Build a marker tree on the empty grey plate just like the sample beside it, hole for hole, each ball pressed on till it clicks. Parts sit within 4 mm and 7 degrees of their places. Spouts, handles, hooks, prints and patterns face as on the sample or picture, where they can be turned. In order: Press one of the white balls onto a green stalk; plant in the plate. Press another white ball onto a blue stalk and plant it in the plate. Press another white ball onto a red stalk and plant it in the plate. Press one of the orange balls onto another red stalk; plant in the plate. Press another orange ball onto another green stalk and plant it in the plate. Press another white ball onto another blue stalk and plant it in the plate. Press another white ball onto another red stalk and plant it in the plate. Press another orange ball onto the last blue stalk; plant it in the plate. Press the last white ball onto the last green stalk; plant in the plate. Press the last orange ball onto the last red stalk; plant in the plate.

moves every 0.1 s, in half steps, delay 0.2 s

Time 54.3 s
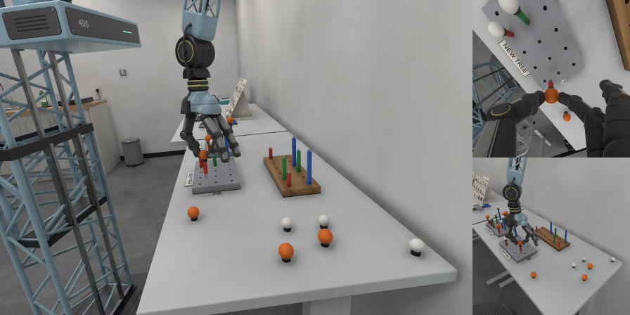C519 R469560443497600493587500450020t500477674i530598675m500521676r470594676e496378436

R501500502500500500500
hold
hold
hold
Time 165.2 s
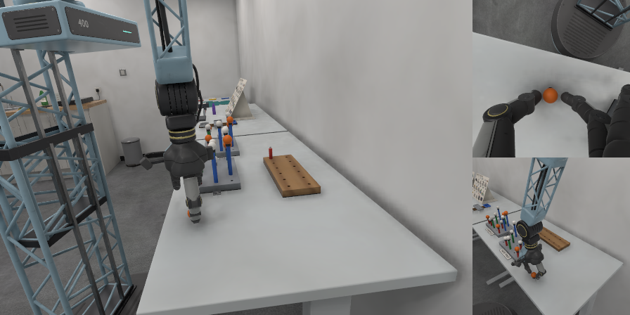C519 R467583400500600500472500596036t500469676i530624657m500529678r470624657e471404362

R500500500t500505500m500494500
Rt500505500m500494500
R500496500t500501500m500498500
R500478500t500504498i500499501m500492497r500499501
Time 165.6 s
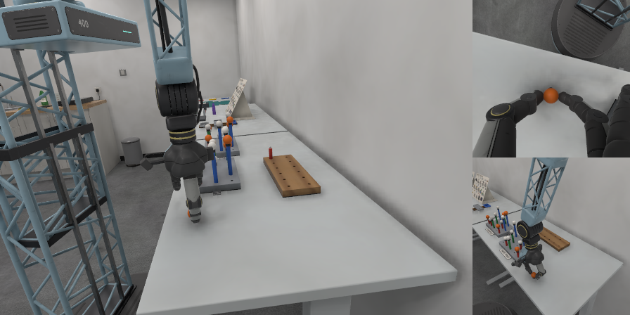C519 R467583400500600500472500596026t500474676i530624657m500523678r470624657e471404362

R500456500500498500500t500508497i500495504m500486494r500495504
R501428502500496500500t500512495i500491507m500481492r500491507e496420532
R504408505500496500500i500492507m500483493r500492507e494396547
R509398516500494500500t500512496i500492506m500483494r500492506e497384565
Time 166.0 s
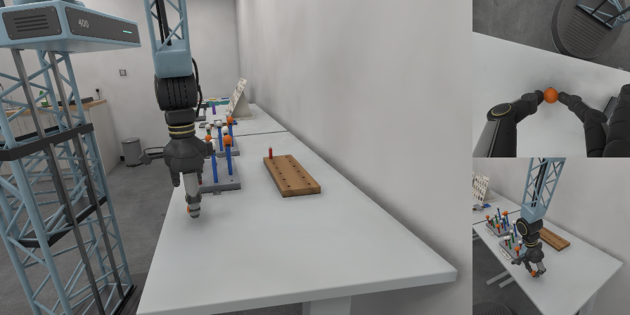C519 R467579399500600500471500596023t500475676i530623659m500521678r470623659e470399363

R516400527500494500500i500492506r500492506e504386582
R526412541500494500500i500492505r500492505
R536426555501494502500i500492505r500492505
R546444568501494502500i500492505r500492505
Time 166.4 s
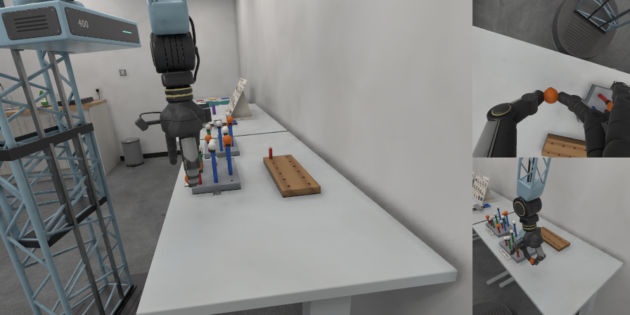C519 R469558402501600500468500595022t500476675i530613667m500521678r470613667e469376376

R551460579500494500500i500492505r500492505e532456611
R555478587500492500500e532478595
R557488588500492500500e531492585
R560496589500492500500e531500575
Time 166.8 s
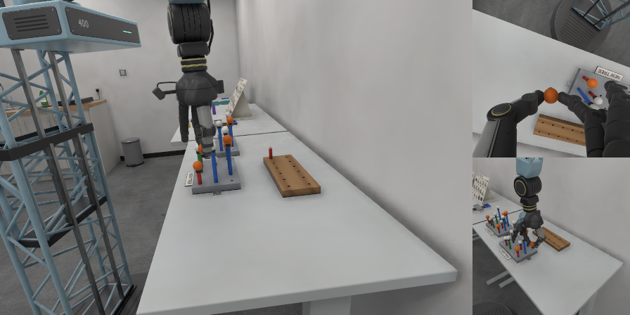C519 R478545416500600500463500593022t500476675i530603673m500521678r470603673e474362398

R562498591500492500500e528506563
R560500591500492500500e527506569
R558498590500492500500e524508566
R558498592502492499500e521512546
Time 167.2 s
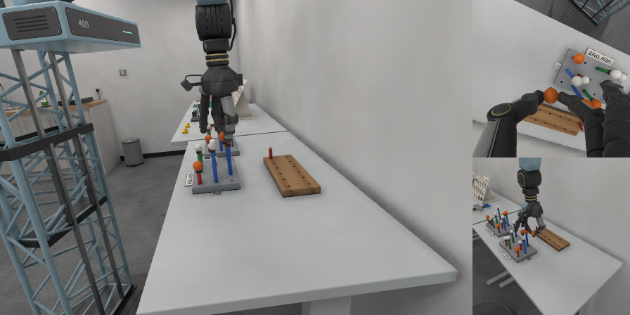C519 R491544435500600500458500591022t500476675i530600675m500521678r470600675e481361415

R560498591502494499500e519516532
R560498589502494499500
R560500589500492500500
R560504589500492500500
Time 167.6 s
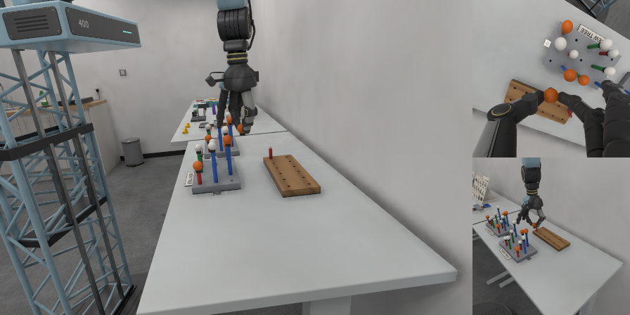C519 R503544455500600500453500588022t500476675i530600675m500521678r470600675e486364426

R560512589502494499500
R557524586501494498500
R553538581499494498500
R543558567499494498500
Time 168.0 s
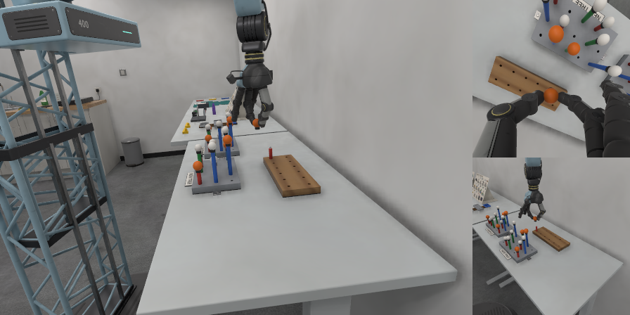C519 R516545474499600500448500586022t500476675i530600675m500521678r470600675e491371430

R532572549e537576536
R517568524502496499500e529566523
R506552509e518542520
R501526502e508518514
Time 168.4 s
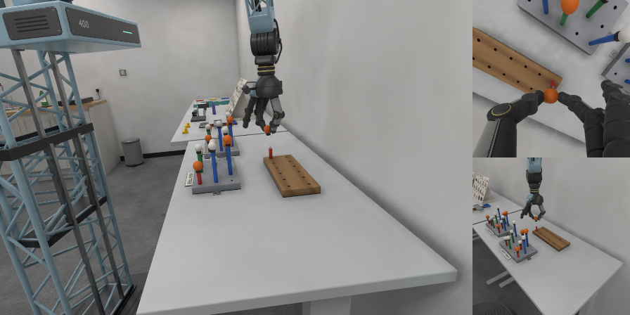C519 R525556489500600499445500584022t500476675i530600675m500521678r470600675e499386439

R498508501e502504506
Re499498502
hold
R500500500
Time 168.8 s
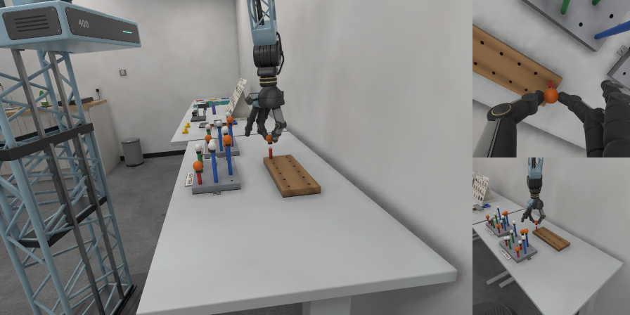C519 R526563490500600500444500583022t500476675i530600675m500521678r470600675e502392442

R501506502
R501512502
R500514500
R500512500
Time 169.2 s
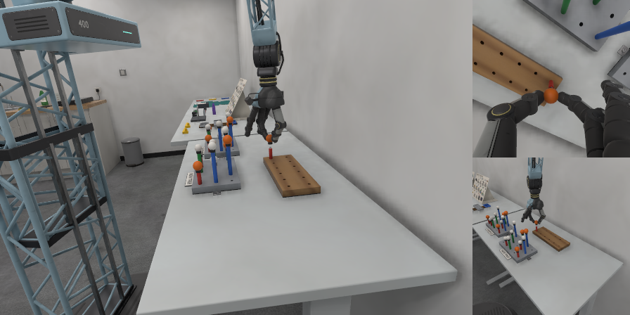C519 R526564490500600500444500583022t500476675i530600675m500521678r470600675e502392442

R500512500
R500510500
R500506500
R500502500
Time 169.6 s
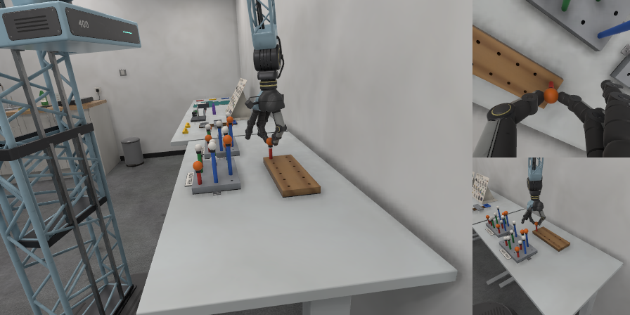C519 R526567490500600500444500583022t500476675i530600675m500521678r470600675e503394443

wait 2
Rt500521492i500502498m500468485r500502498
Rt500533484i500503498m500452471r500503498
Rt500538480i500501499m500445463r500501499
Rt500538479i500497501m500445462r500497501
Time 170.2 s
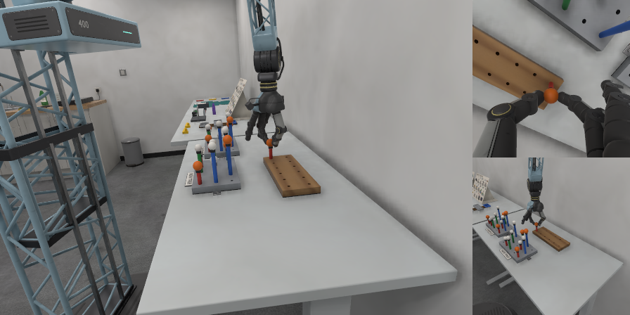C519 R527567490500600500444500583021t500476675i530600675m500521678r470600675e503395443

Ri500496502
Ri500495502r500496502
R500500500t500537480i500496502r500496502
R500506500
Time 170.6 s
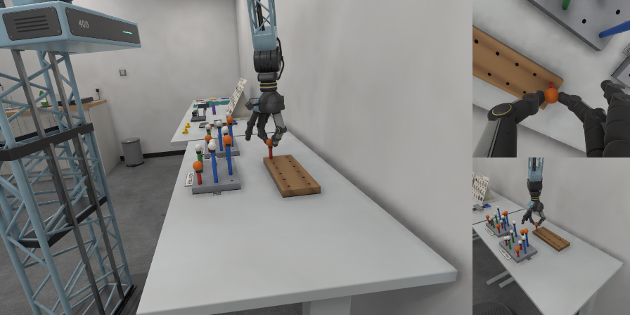C519 R527567490500600500444500583020t500478675i530599674m500521678r470599674e503395443

R500512500
R500514500
R500520500
R499524498
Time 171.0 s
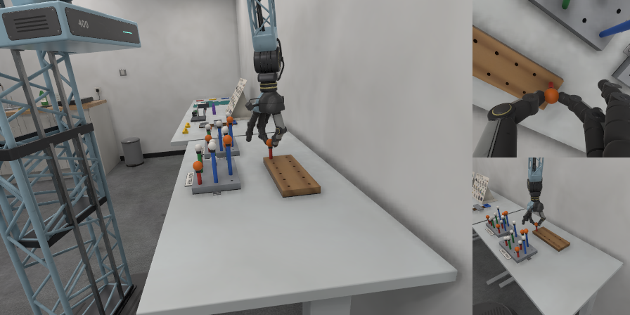C519 R527568490500600500444500583019t500478675i530595676m500521677r470595676e503395444

R498528499
R498528499
hold
hold
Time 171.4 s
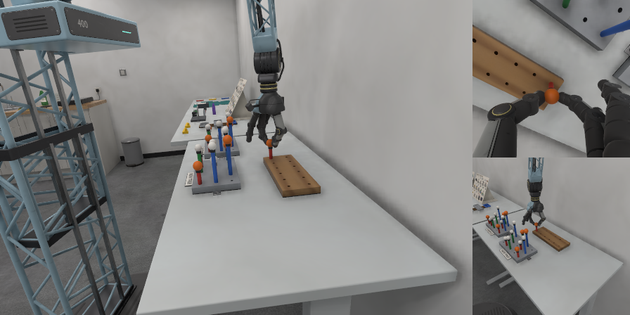C519 R527569490500600501444500583019t500478674i530595676m500521677r470595676e503396444

R498506499e501504498
R498480499498498501500e495484489
R500444500500494500500
R496408499499492498500
R482394496499486498500
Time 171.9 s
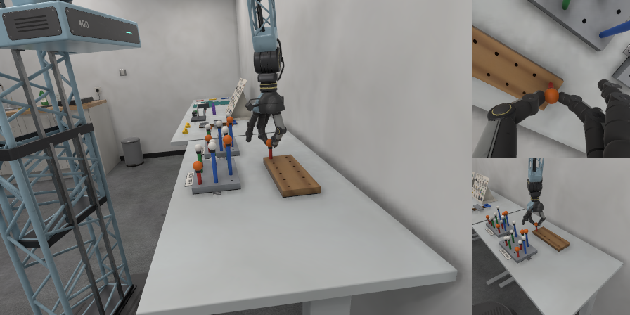C519 R526567490500600500444500583019t500478674i530595676m500521677r470595676e503395443

R471396502500480500500
R457406501499478502500
R442416501499478502500
R424432502501478502500e459434486
